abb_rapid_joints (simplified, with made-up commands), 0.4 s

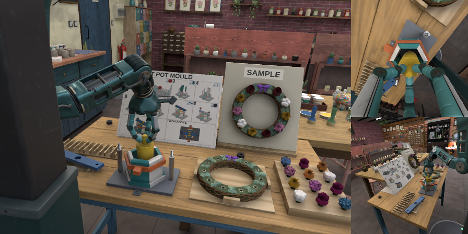R joints 44 -16 125 25 -77 142, 297 -142 158, 1 0 -100, -100 7 -1, 15, tips 0 -16 152, 13 8 152, -14 8 153. Torso joints 821. Base. Camera -412 -325 520, 92 11 -37, 14 -99 4
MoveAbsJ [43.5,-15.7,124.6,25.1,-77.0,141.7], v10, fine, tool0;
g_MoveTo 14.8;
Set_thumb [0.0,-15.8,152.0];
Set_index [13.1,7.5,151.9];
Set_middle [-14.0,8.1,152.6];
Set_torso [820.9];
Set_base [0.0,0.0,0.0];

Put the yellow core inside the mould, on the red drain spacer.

MoveAbsJ [43.3,-16.2,122.2,25.3,-74.1,140.5], v40, fine, tool0;
g_MoveTo 0.5;
Set_thumb [0.0,-3.2,145.6];
Set_index [-1.8,-1.4,142.6];
Set_middle [2.0,-3.9,142.6];
Set_base [-0.1,0.0,0.0];
